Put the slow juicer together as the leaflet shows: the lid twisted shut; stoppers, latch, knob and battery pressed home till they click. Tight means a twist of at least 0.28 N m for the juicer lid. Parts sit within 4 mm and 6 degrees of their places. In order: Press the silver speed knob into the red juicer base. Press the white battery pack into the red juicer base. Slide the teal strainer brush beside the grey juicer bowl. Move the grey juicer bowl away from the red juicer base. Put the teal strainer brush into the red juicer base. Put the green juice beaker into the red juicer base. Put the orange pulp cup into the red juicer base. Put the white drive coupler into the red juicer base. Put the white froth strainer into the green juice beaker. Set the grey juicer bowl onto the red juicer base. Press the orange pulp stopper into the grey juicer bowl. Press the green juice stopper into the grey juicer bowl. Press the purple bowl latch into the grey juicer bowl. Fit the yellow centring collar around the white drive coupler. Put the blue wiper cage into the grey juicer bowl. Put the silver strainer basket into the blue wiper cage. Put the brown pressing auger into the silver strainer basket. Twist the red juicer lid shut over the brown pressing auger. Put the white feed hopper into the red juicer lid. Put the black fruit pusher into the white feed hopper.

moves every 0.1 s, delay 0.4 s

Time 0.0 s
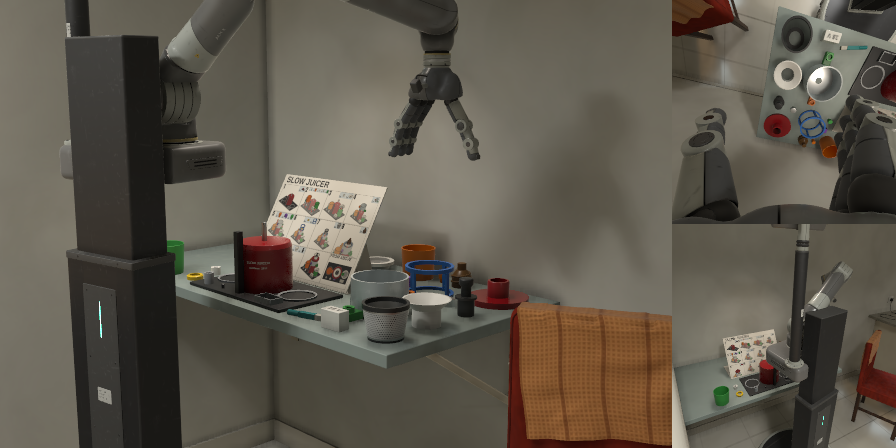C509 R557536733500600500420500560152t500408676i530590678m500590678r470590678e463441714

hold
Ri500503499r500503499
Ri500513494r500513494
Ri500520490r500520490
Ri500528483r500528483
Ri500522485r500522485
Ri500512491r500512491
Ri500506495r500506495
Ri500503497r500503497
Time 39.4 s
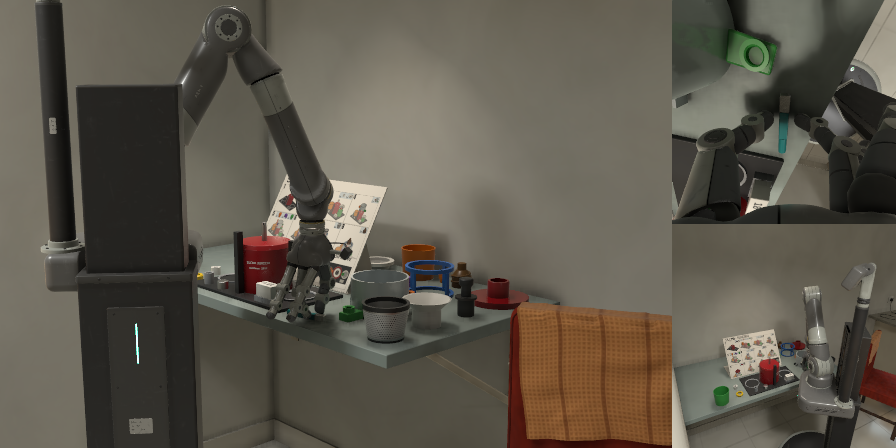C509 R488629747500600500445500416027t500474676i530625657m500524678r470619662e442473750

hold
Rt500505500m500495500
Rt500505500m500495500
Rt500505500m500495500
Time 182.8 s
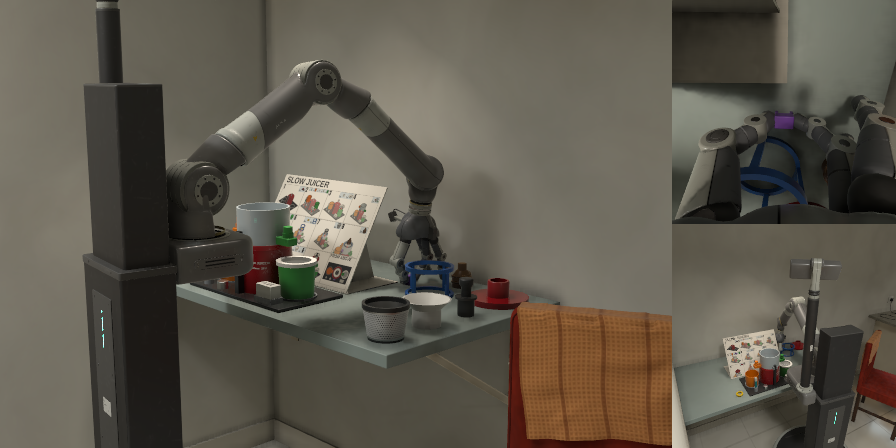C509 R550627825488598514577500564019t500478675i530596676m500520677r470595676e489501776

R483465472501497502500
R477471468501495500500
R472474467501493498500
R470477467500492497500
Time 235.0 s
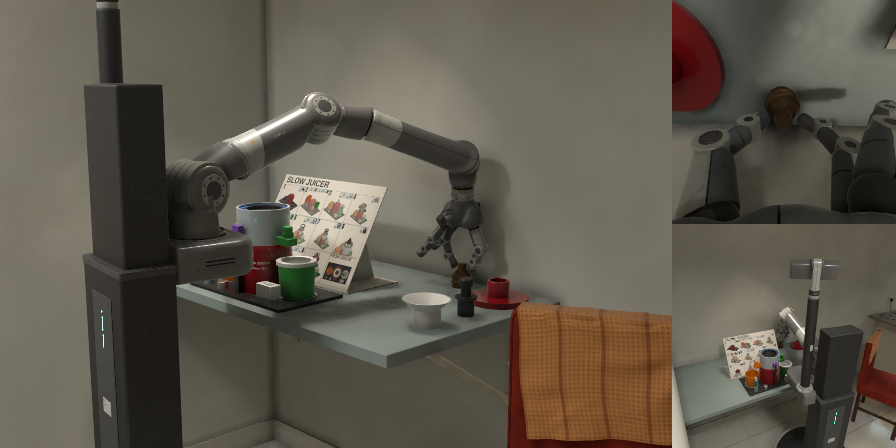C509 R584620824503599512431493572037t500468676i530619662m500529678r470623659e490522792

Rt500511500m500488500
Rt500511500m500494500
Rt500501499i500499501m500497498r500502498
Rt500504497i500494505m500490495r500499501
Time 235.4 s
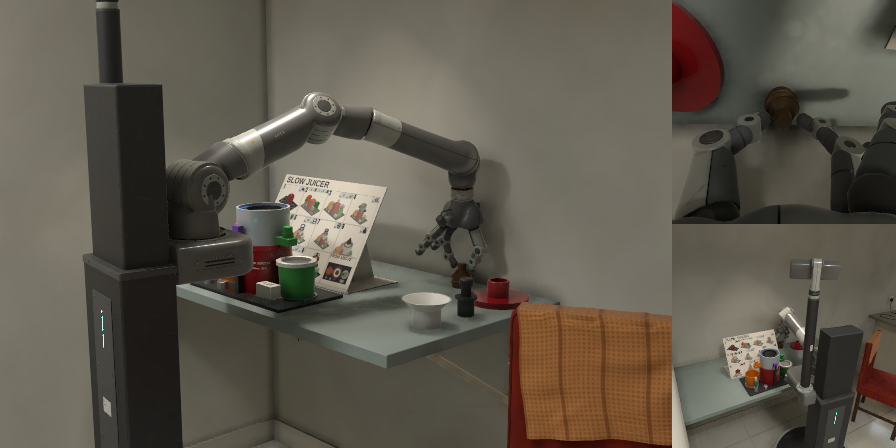C509 R584620824503599512431493572032t500471676i530624658m500526678r470623659e490522792

Rt500508496i500493506m500482492r500495504
Rt500509496i500492506r500492506
Rt500510496i500492506m500484494r500491507
Ri500492506r500492506
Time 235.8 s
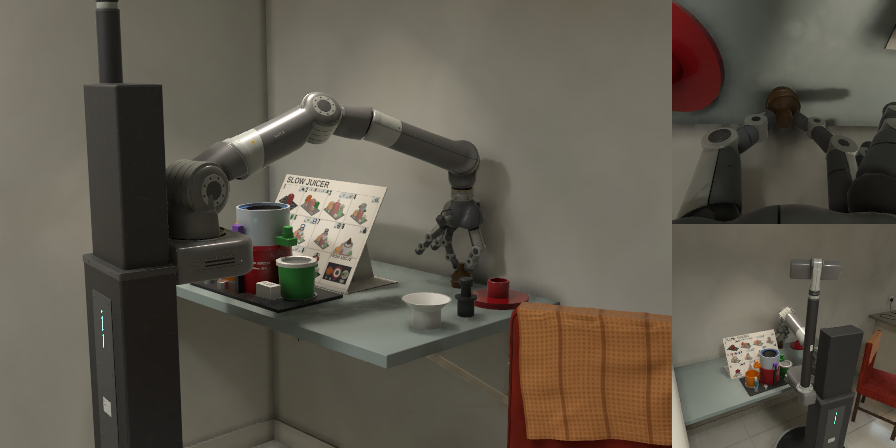C509 R584619824503599512431493572020t500477676i530624657m500521678r470622660e490522792

Ri500492505r500492505
Rt500510497i500492505r500495503
Ri500492505r500496502
R500497500i500492505r500494503
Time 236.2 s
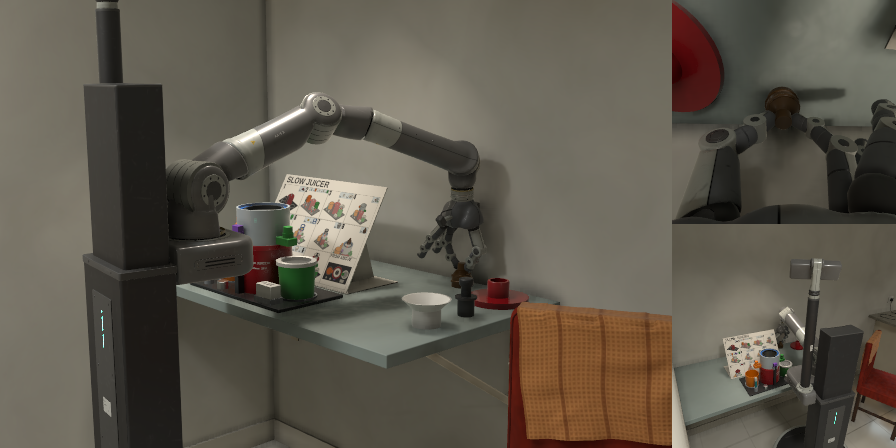C509 R584620824503599512431493572018t500477675i530614665m500519677r470613666e490522792

R500490500i500492505e497497501
R499483499i500493503r500494503e495492500
R495479497i500496502r500494503e493487500
R493479495
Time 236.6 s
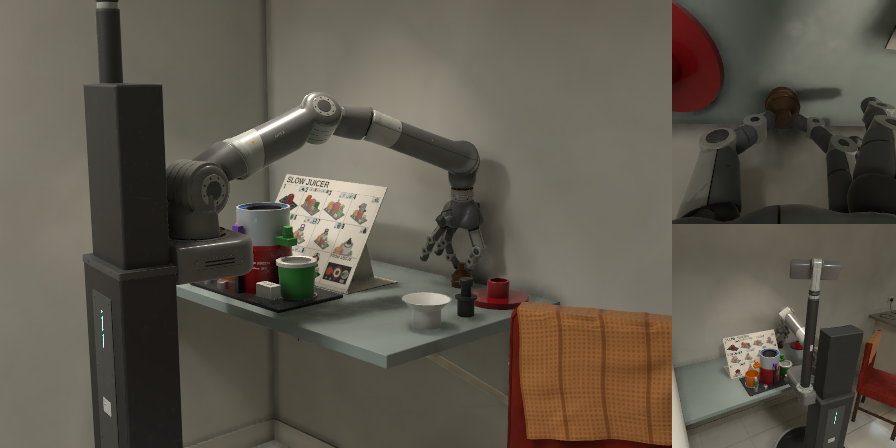C509 R584620824503599512431493572018t500477675i530605671m500519677r470606671e490522792

R493483496i500498501r500496502
R494489497
R497495498
hold
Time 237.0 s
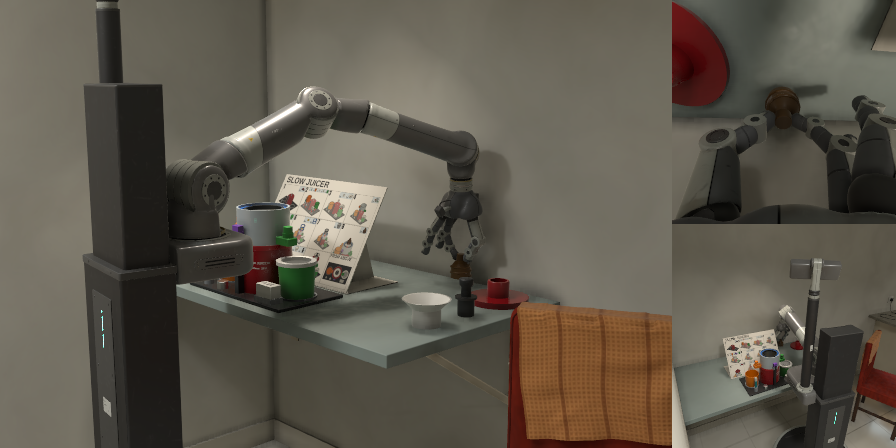C509 R582612823503599513431493572018t500477675i530597675m500519677r470598675e488519792

hold
hold
hold
Re503494493
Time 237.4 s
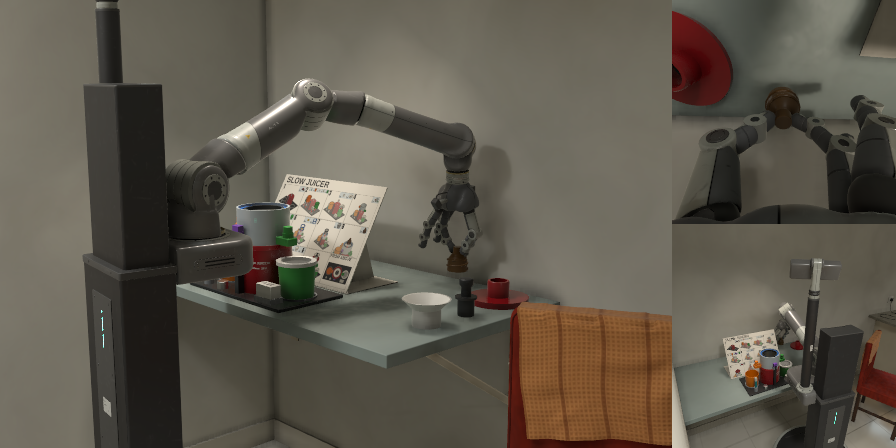C509 R580608822503599513431493572018t500477675i530595676m500519677r470596676e485514792

Re506489486
Re507489485
Re507490485
Re507491485
Re507493485
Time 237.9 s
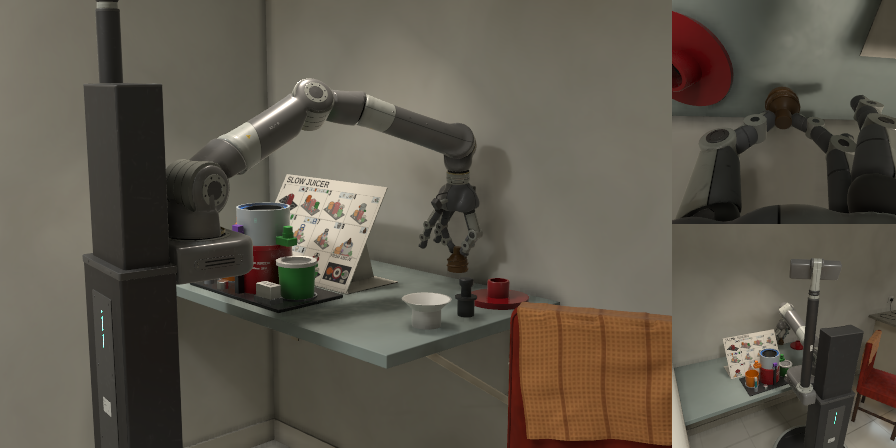C509 R580608822503599512431493572018t500477675i530595676m500519677r470596676e486513791

R500499500501500500500e507494485
Re507494485
Re508495485
Re508495485
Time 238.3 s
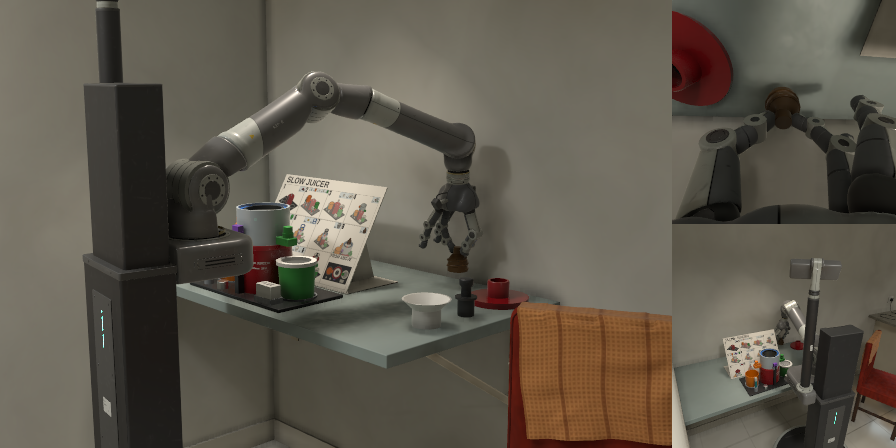C509 R581608822503599512431493572018t500477675i530595676m500519677r470596676e489509784

Re508496486
Re507498487
hold
hold
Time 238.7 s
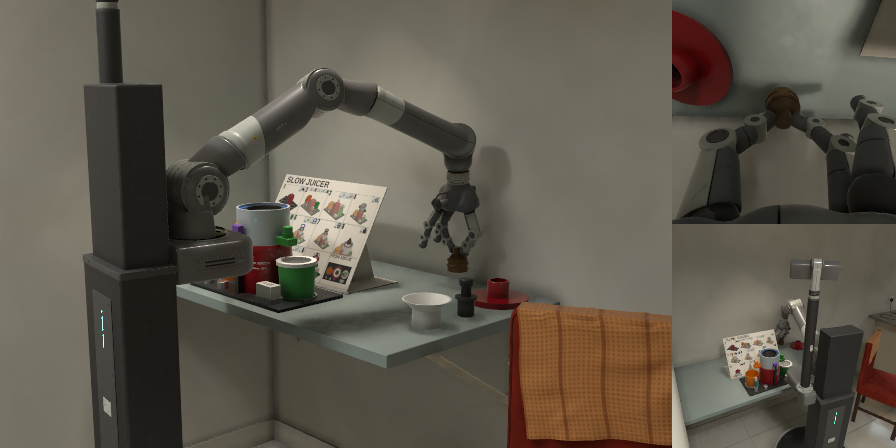C509 R581608822503599513431493572018t500477675i530595676m500519677r470596676e492507778

hold
R492492498500506500500
R483484496500512500500
R474474495500517500500t500511496i500499500m500485495r500499500
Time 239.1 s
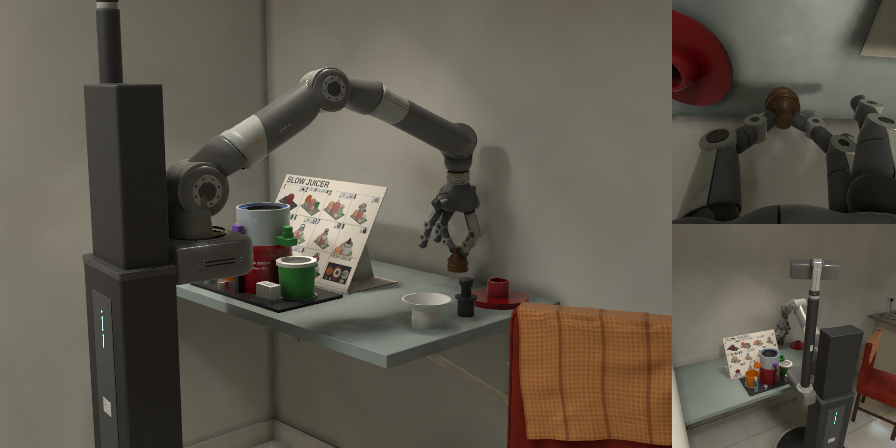C509 R581608822503599513431493572018t500477675i530595676m500519677r470596676e495506773

R468471494501521501500
R467469492501523501500
R466468492500523501500
R466468493500523502500
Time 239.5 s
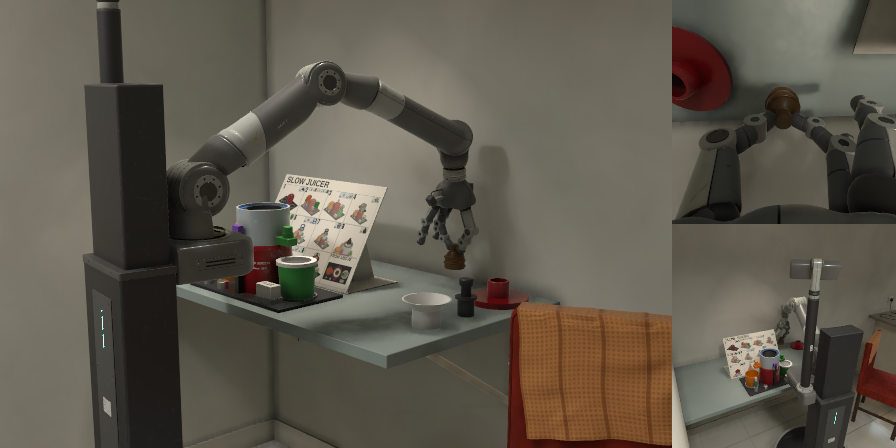C509 R577605821504599513438493578018t500477675i530595676m500519677r470596676e491500772

R466469493500524502500
R466469492500524501500
R465469493500524501500
R464470494500524501500
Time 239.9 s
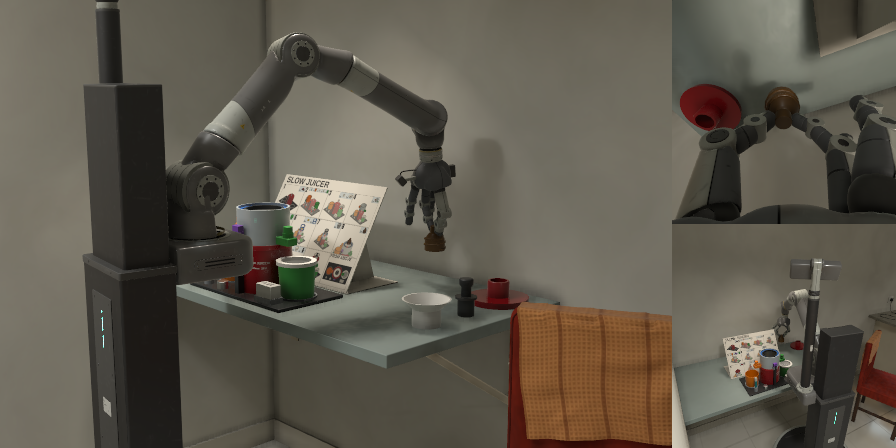C509 R563592818508599513468491594018t500477675i530594676m500519677r470595676e475484770

R464471494500524501500
R463473495500523501500
R461476496500523501500
R458480498499523501500
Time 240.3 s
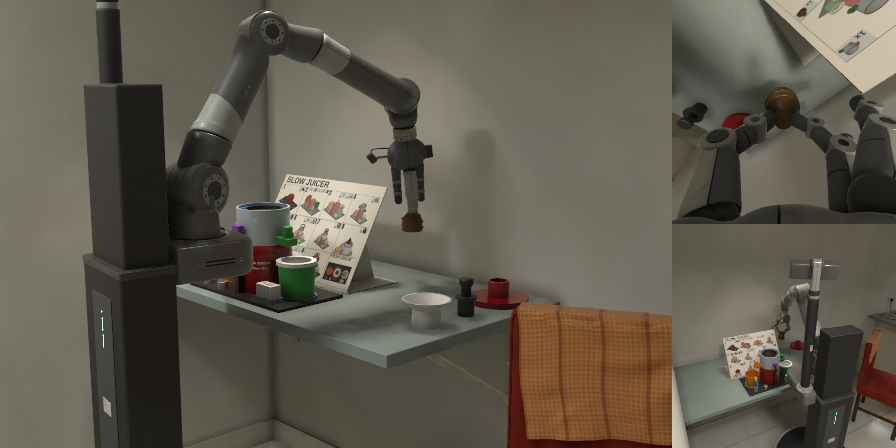C509 R548578814511599511504489599018t500477675i530594676m500519677r470595676e458473765

R456485501499522501500
R455489502499521501500
R455492502499520501500
R454493503498519501500
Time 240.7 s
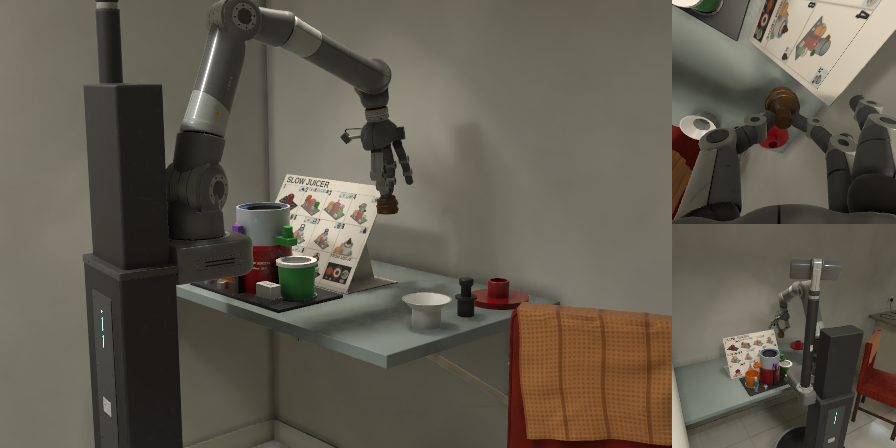C509 R531567811514599507540488591018t500477675i530594676m500519677r470595676e444465755

R454495504498519501500
R454496504499520501500
R454496503499520502500
R454496503499519502500
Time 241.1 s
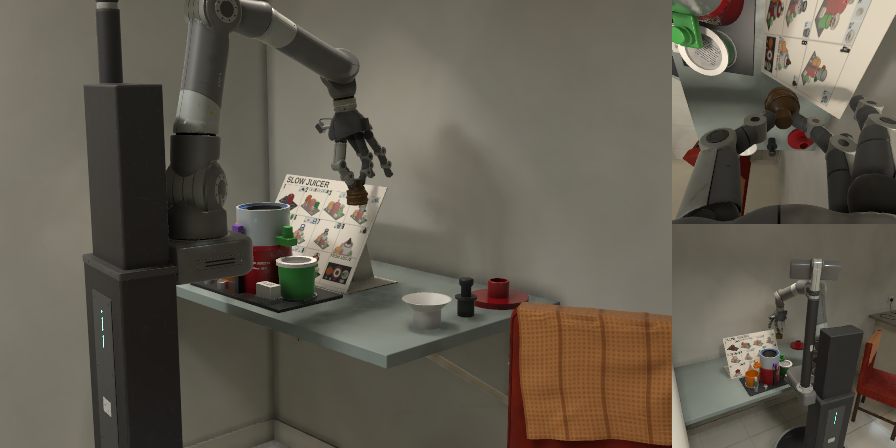C509 R511561811515599502567488573018t500477675i530594676m500519677r470595676e434461744

R454497503499519501500
R454498503499520501500
R455499503500520502500
R456502504500520502500
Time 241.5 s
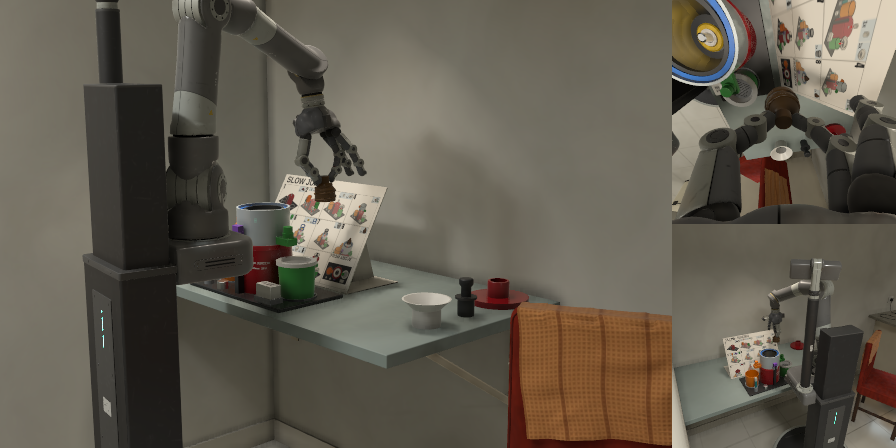C509 R491559812514599496586490550018t500477675i530594676m500519677r470595676e430460736

R457504503499520502500
R465504502500516502500
R476503501500511501500
R489502500500506501500
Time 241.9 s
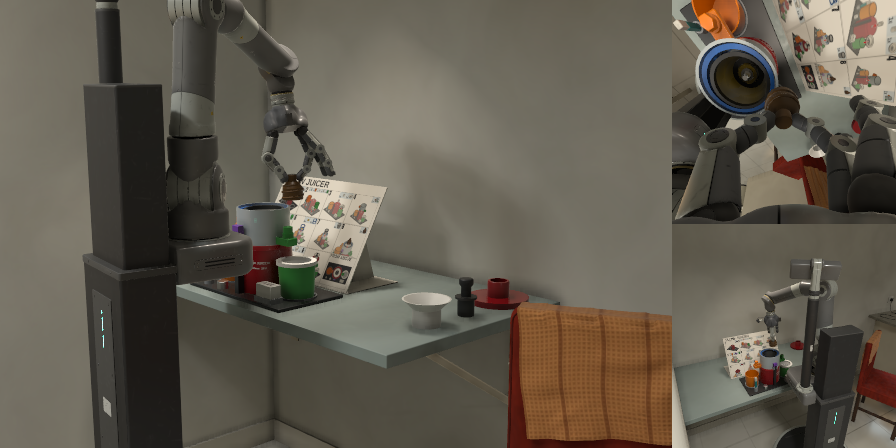C509 R470559813511599492597491522018t500477675i530594676m500519677r470595676e428459731

R497501501
hold
hold
R500504499
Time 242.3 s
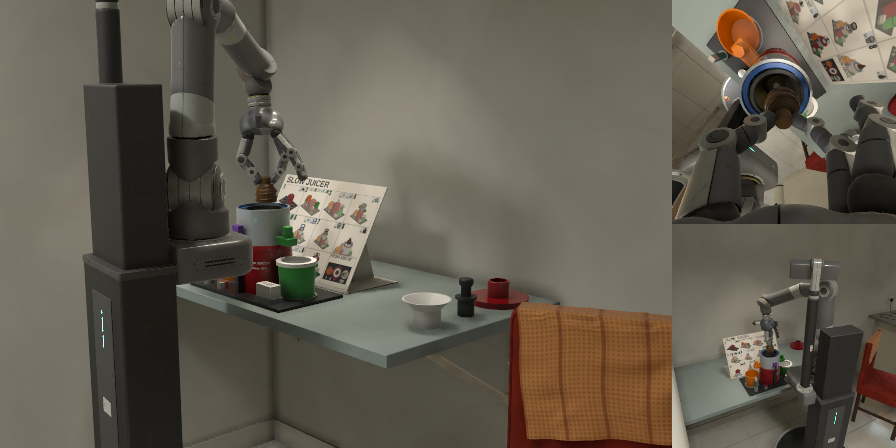C509 R455560814507599490600492498018t500477675i530594676m500519677r470595676e427459731

R500509499
R500512500
R500513500
R500516500
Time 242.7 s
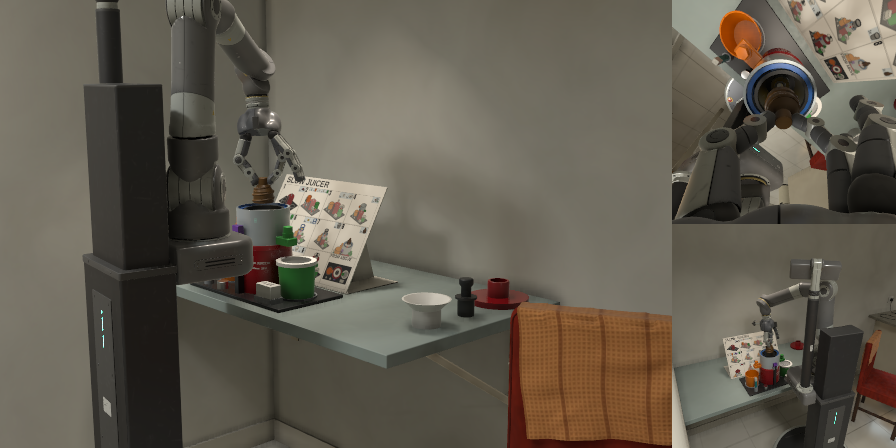C509 R454561814506599489600493496018t500477675i530594676m500519677r470595676e427459731

R500519500
R500521500
R500520500
R500518499
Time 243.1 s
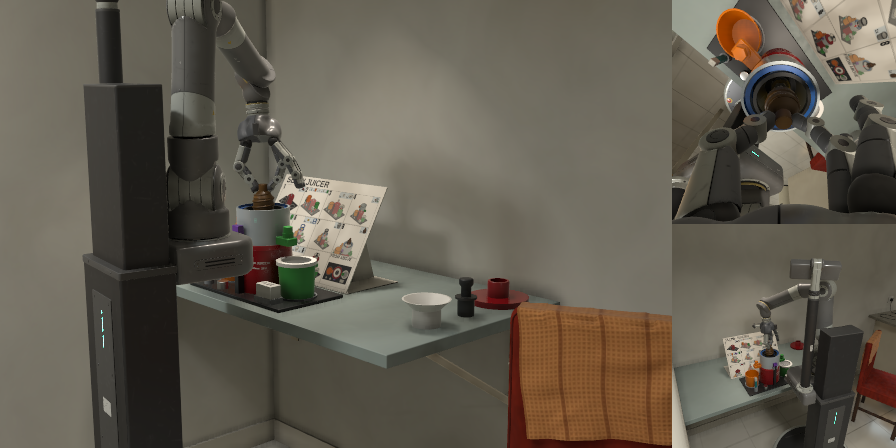C509 R454566814506599489600493496018t500477675i530594676m500519677r470595676e427459733

R500515500
R500511500
R500507500
R500504500
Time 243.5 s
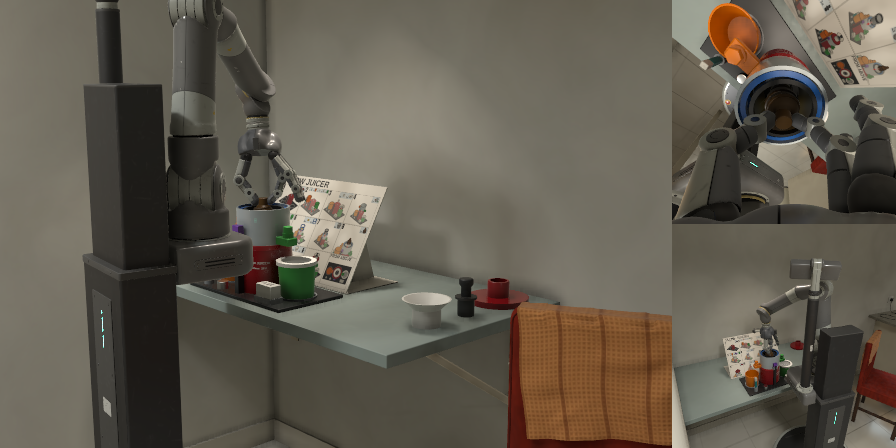C509 R454575814506599489600493496018t500477675i530594676m500519677r470595676e428460737

hold
hold
Rt500508497m500488496
Rt500503499m500496499
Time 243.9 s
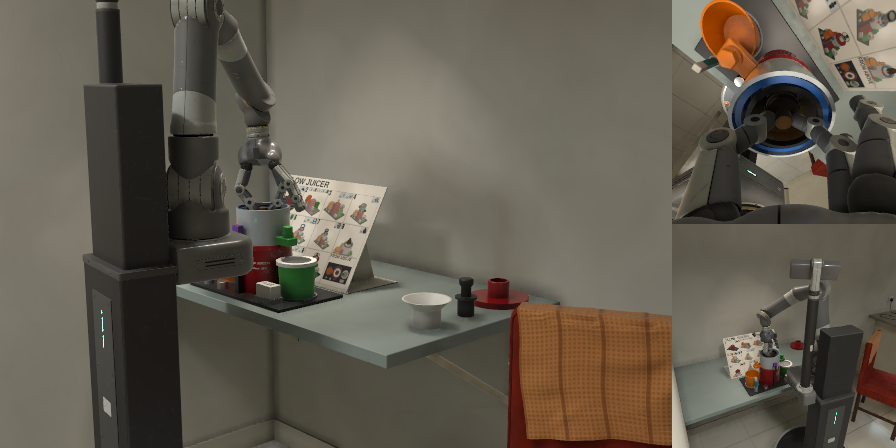C509 R454580814506599489600493496018t500477675i530594676m500519677r470595676e428460740

Rt500499500m500501500
Rt500498500m500502500
Rt500498500
hold
Rt500499500
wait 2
R501488499
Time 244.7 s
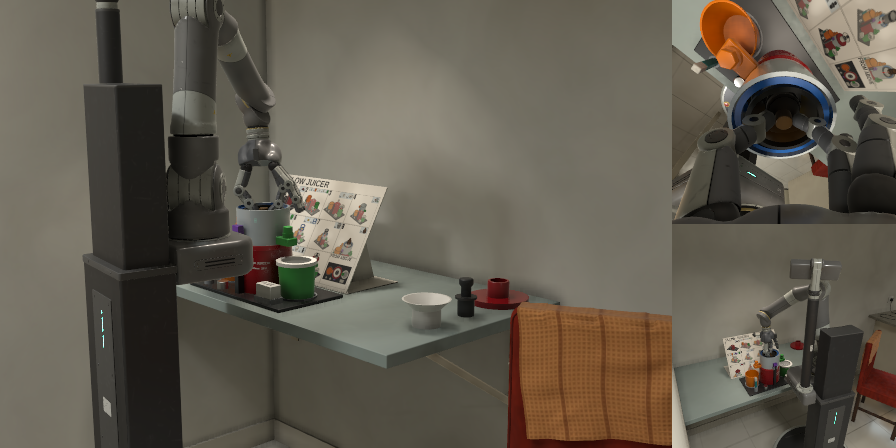C509 R454581814506599489600493496022t500476675i530594676m500521678r470595676e428460740

R504476498500498500500
R515469492500492500500t500501500i500506497m500502500r500505497
R527470487500486500500t500496500i500516491m500506500r500516491
R538482482501481501500t500488500i500517491m500514500r500517491
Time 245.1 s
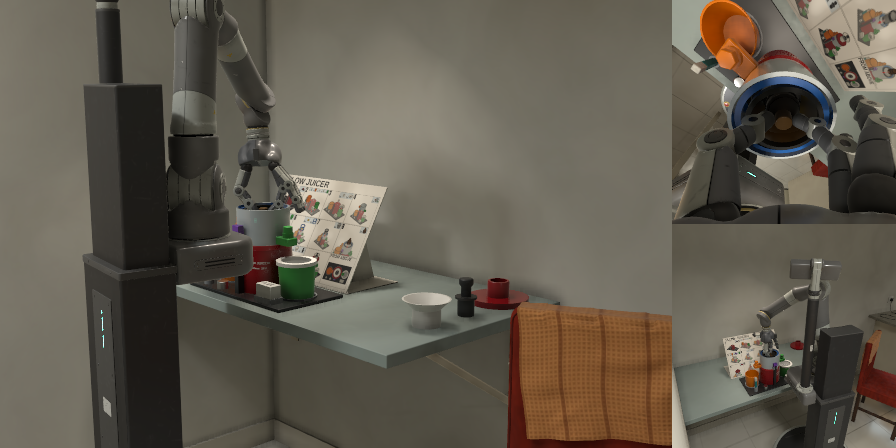C509 R454581814506599489600493496023t500475675i530594676m500521678r470595676e428460740

R545495479501478501500t500479500i500516490m500521500r500521487
R547502477500476501500i500513491r500515489
R548504477500475501500t500488500i500512491r500511492
R548505478501476500500i500509493
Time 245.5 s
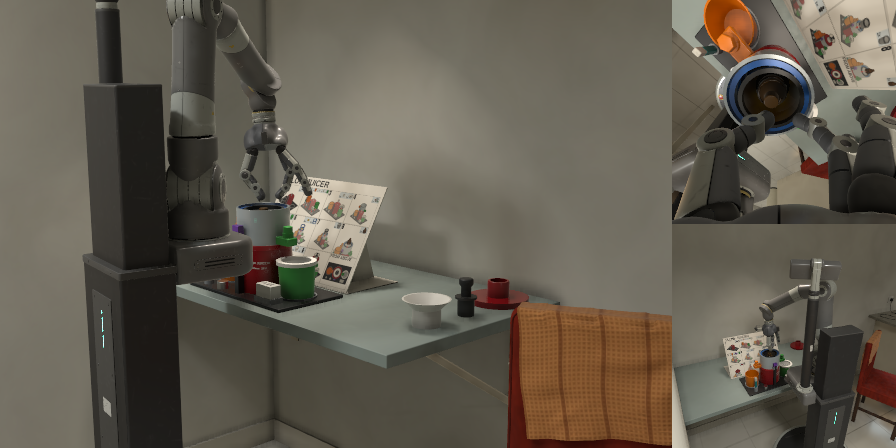C509 R460569811507599491599493508025t500475675i530600673m500523678r470600673e428459731

R548506479501477500500r500503497
R548506480500477501500
R549507482500477500500
R550509485500478500500i500501499r500501499
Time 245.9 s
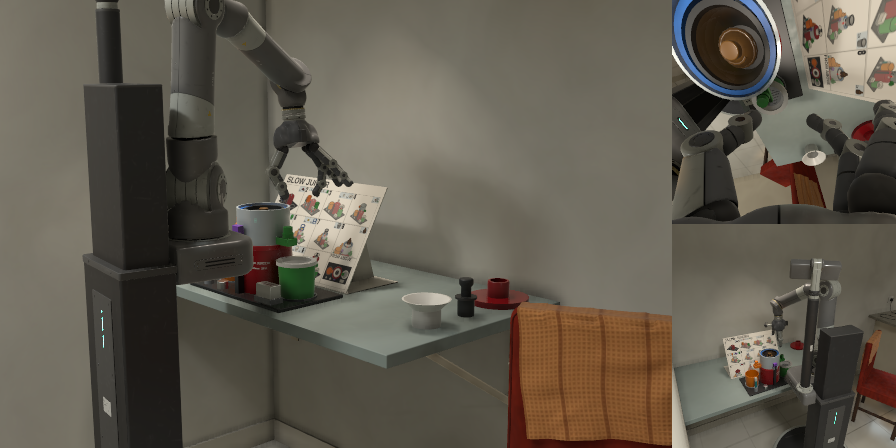C509 R481568801507600495590495542063t500456675i530619661m500543678r470621660e429459728

R550510486500479500500e515504536
R551512488500480500500e519507540
R550512491500480500500
R550514492500481501500
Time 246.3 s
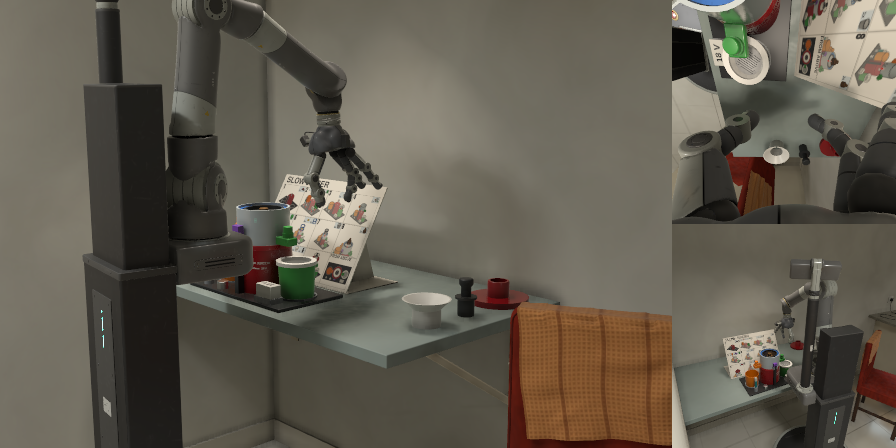C509 R503571793507600499570496571067t500454676i530624658m500544678r470624657e432460734

R550515494500482501500
R550516496500483500500
R550516497500484500500
R550516497500484500500
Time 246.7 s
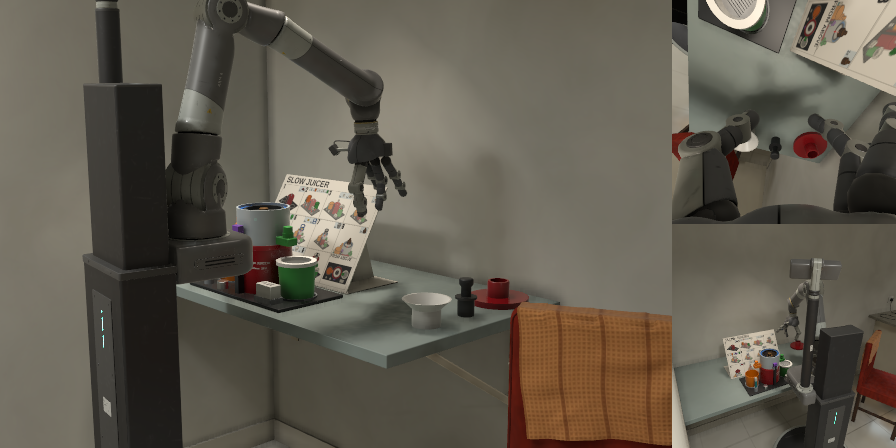C509 R522575789505600500548497588067t500454676i530624657m500544678r470624657e441463751

R550517498500484500500
R550517498500484500500
R549516498500484500500
R549516498500484499500
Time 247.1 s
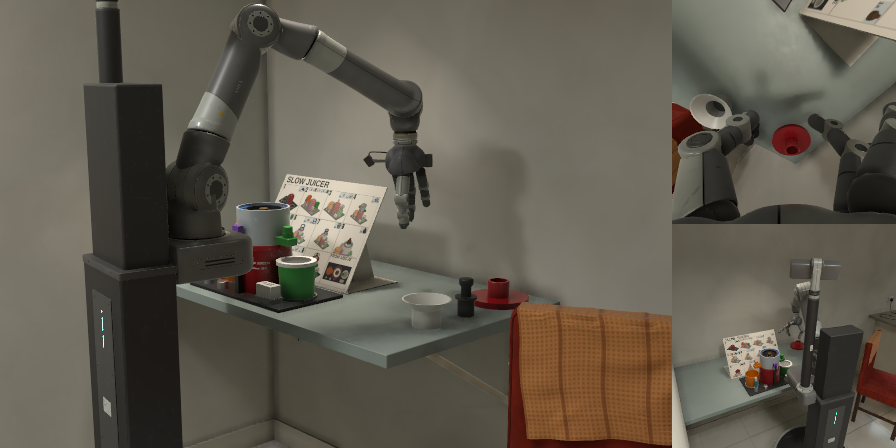C509 R547583786503600501520499598067t500454676i530624657m500544678r470624657e459472764

R550517498500483499500e541537500
R550517498500484500500e542542498
R548518499500485500500e541546494
R542523499500486499500e536545492
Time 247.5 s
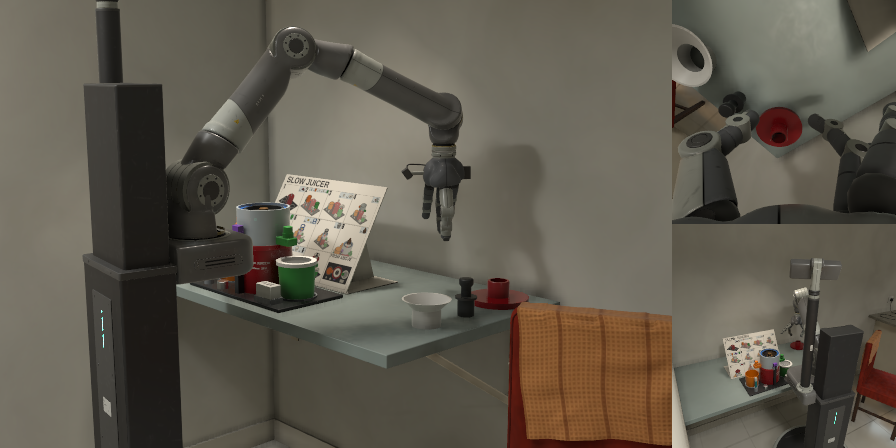C509 R570590785501600501495499600067t500454676i530625657m500544678r470624657e479485768

R534529499500489499500e530544493
R520528500500494499500e519531496
R508523501501497499500e508515499
R502511502
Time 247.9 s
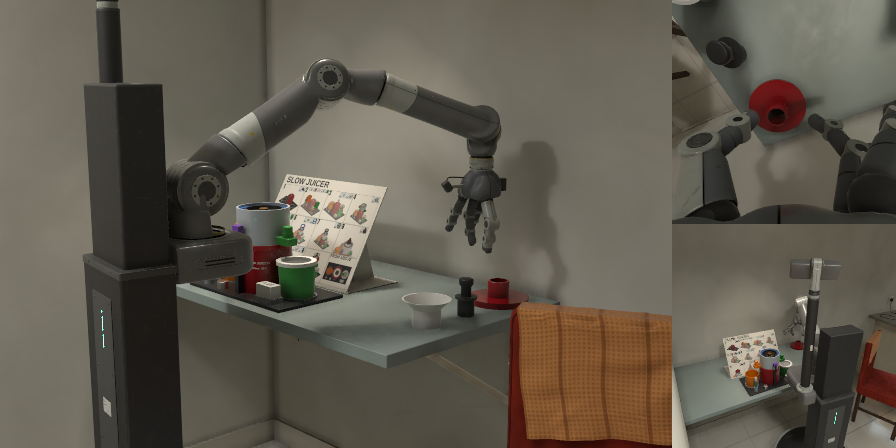C509 R592598784500600500471500596067t500454676i530625657m500544678r470624657e498505767

R500503500
hold
hold
hold
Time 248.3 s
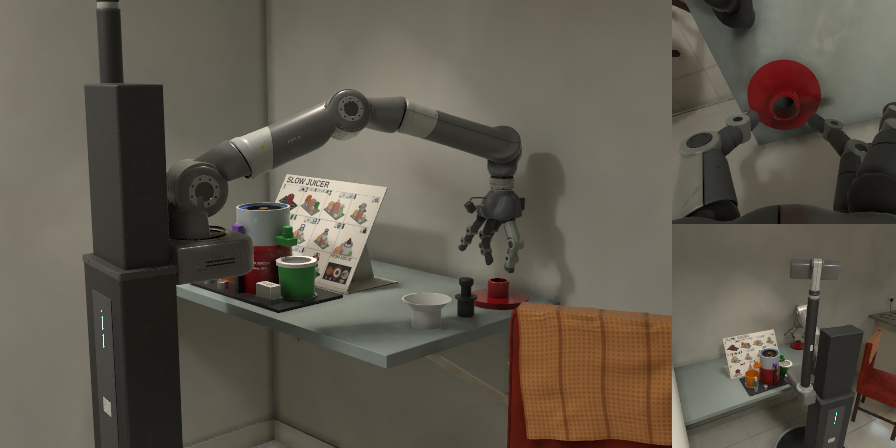C509 R601610784499600500460499592067t500454676i530625657m500544678r470624657e507519765

hold
R500511501
R500521502499500500500
R500525501
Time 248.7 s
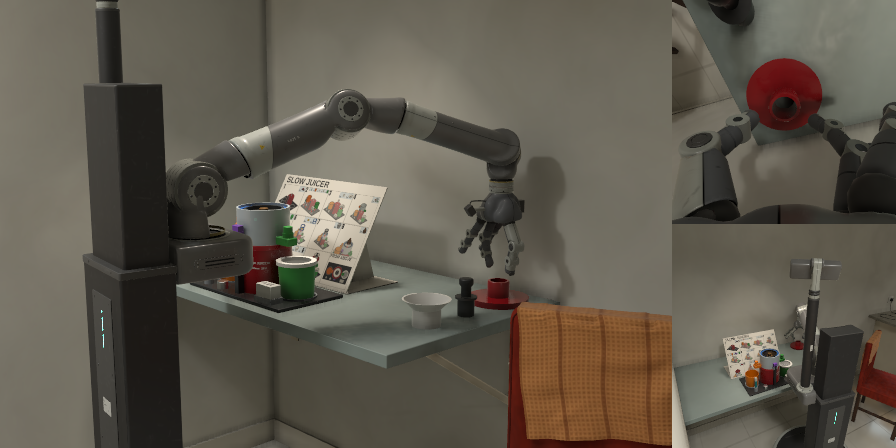C509 R601611784500600501460499592067t500454676i530625657m500544678r470624657e507519765

R500521501
R499517500
R500513500
R500507500
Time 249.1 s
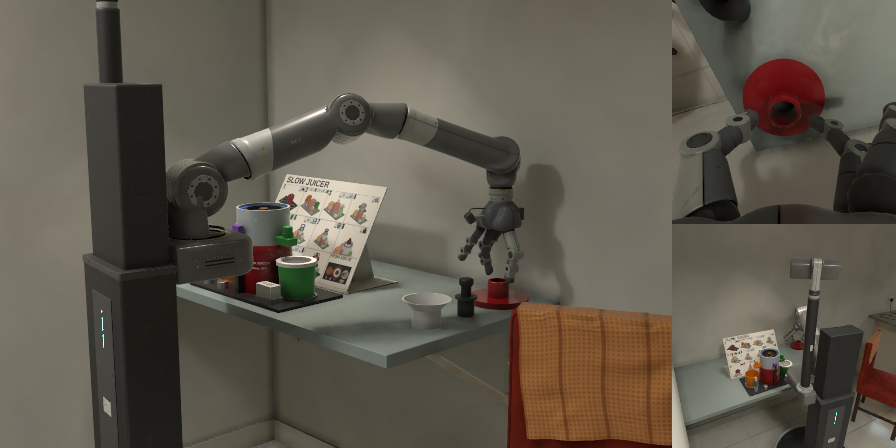C509 R601616784500600500460500592067t500454676i530625657m500544678r470624657e508521766

hold
hold
Rt500504500m500496500
Rt500512500m500488500
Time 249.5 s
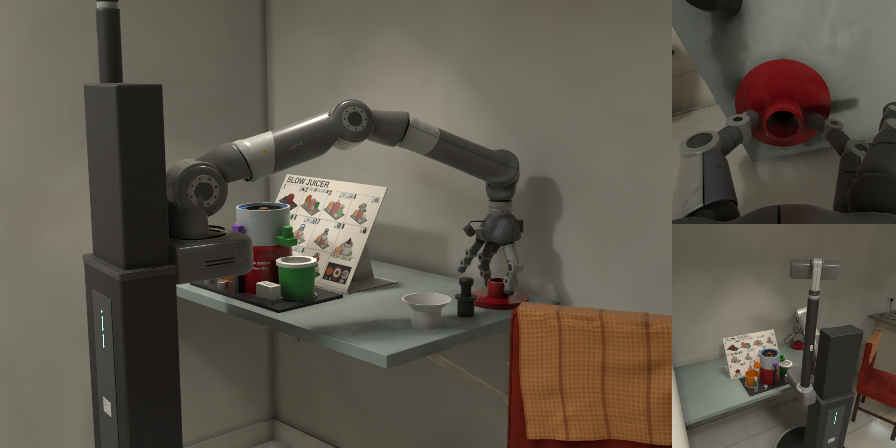C509 R601624785500600500460500592067t500454676i530625657m500544678r470624657e509525766

hold
Rt500511500m500489500
Rt500505499i500498502m500491498r500498502
Rt500515496i500493506m500476492r500496504
Rt500525492i500493506m500461484r500493506
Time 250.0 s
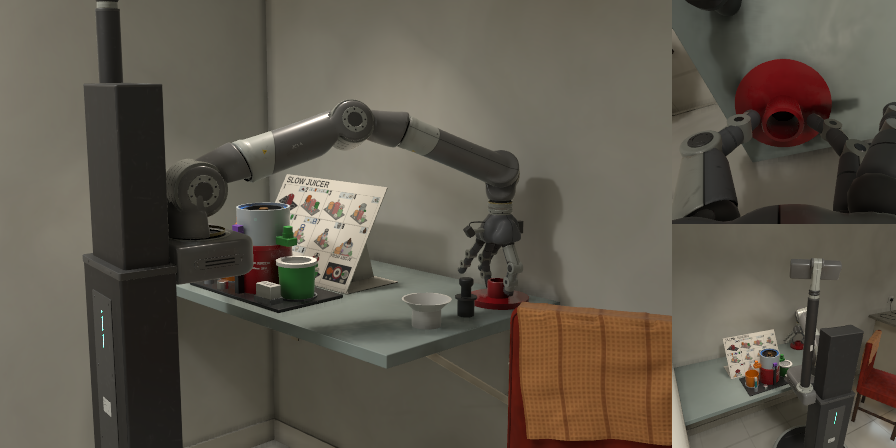C509 R601624785500600500460500592060t500457676i530625657m500540678r470624657e509525766

Rt500527491i500492506m500459483r500492506
Rt500529490i500492506m500458482r500492506
Ri500492506r500492506
Ri500492505r500492505
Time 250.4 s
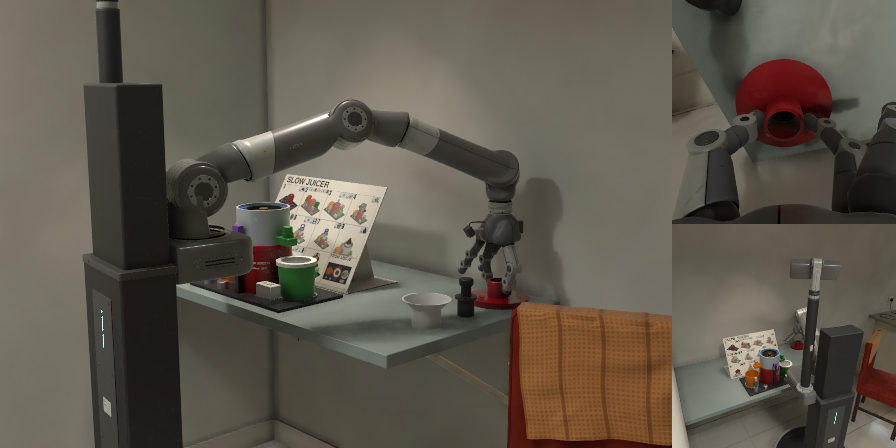C509 R601624785500600500460500592047t500463676i530622659m500534678r470623658e509525766

Ri500492505r500492505
Ri500492505r500492505
R500497500i500492505r500492505
R500487500i500492504r500492505
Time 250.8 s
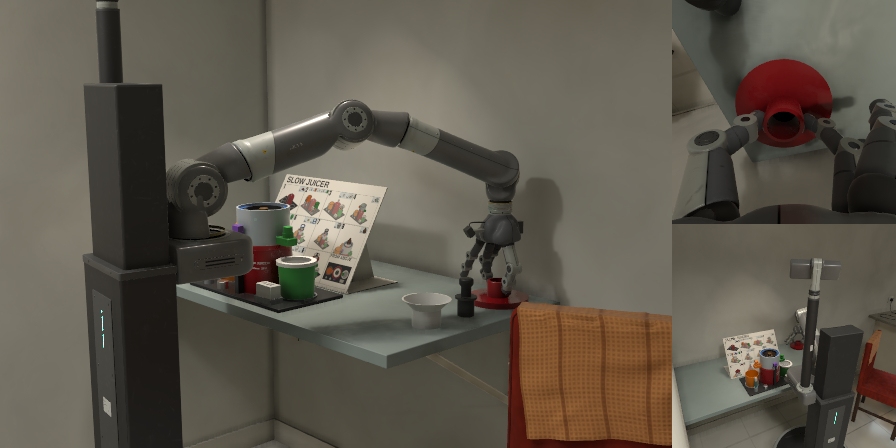C509 R601624785500600500460500592045t500464675i530613667m500533677r470614666e509525766

R500475500i500495502r500492504
R500461500
R499450500i500496501
R496446500r500498501
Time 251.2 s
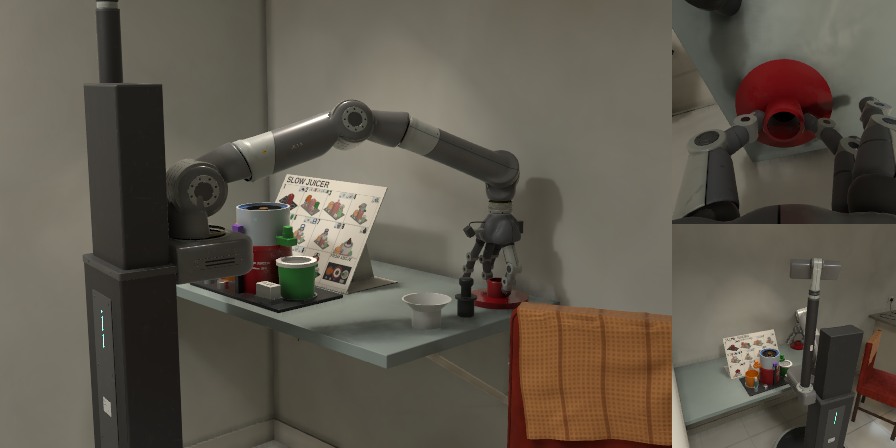C509 R601624785500600500460500592045t500464675i530603673m500533677r470604672e509525766

R490448500
R478455501e478465504
R466461502
R456470503
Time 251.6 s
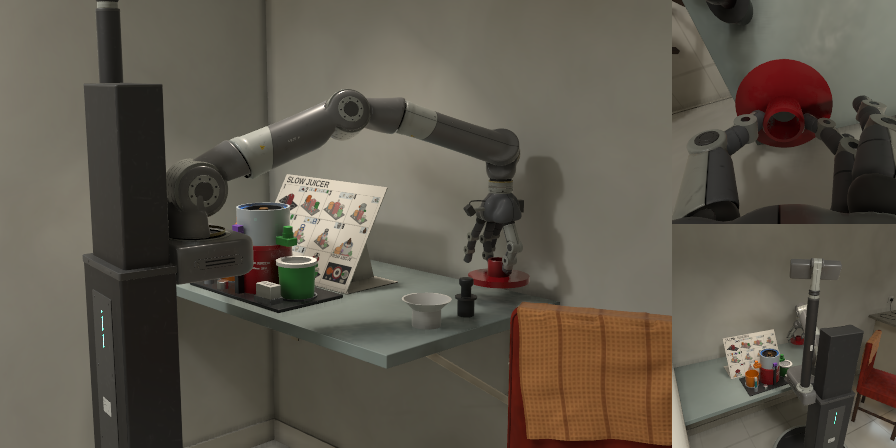C509 R601608785501600500460500592045t500464675i530597675m500533677r470596676e506518765

R451479502
R448484502500501501500
R447484502
R447484502
